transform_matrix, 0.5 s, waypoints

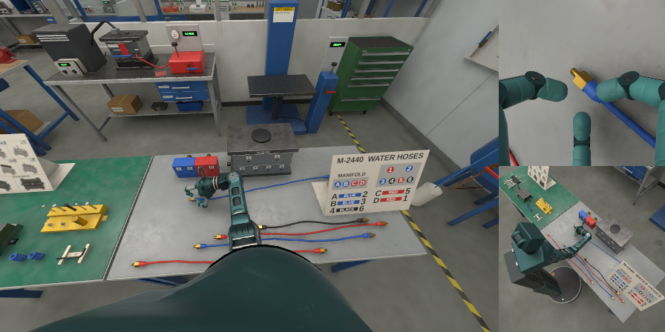R 430 361 35, -18 62 -77, 21 -74 -64, 32, tips 0 -24 136, 21 12 136, -21 12 136. Base. Camera 104 16 767, 61 14 -78, 22 -98 0
matrix: 0.963 0.205 -0.175 0.430 0.270 -0.740 0.616 0.361 -0.003 -0.640 -0.768 0.035; gripper: 0.032; thumb: 0.000 -0.024 0.136; index: 0.021 0.012 0.136; middle: -0.021 0.012 0.136
base: 0.000 0.000 0.000

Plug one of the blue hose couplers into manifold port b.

matrix: 0.963 0.207 -0.175 0.427 0.271 -0.739 0.617 0.373 -0.002 -0.641 -0.767 0.009; gripper: 0.024; thumb: 0.000 -0.019 0.136; index: 0.017 0.010 0.136; middle: -0.017 0.010 0.136
base: 0.001 0.000 0.000
